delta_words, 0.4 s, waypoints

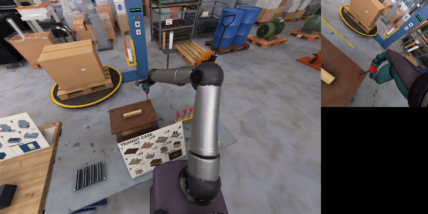R -108 590 641, -1 100 0, -51 -1 86, 18, tips 15 29 124, 24 62 125, 5 63 125, -10 43 56, -22 41 51. Base. Camera 1700, 0 77 63, 100 0 0

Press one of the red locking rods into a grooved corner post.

R left 1 down 89 tipaway 0 close 15t503532487i497484494m500485493r500499500l500500500
